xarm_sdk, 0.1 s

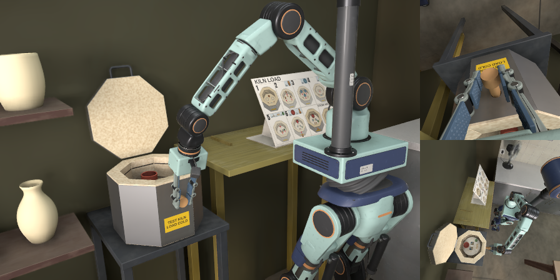R 140 545 891, 32 4 -95, -12 99 0, 31. Base. Camera -823 892 1370, 87 -40 -28, -43 -90 -5
arm.set_servo_cartesian([140.5, 545.2, 890.9, 179.8, 19.1, -173.3])
arm.set_gripper_position(192)
base.move(0.0, 0.0, 0.0)

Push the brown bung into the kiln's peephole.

arm.set_servo_cartesian([152.5, 546.7, 890.9, 179.8, 19.3, -173.4])
arm.set_gripper_position(0)
base.move(-0.1, -0.1, 0.0)
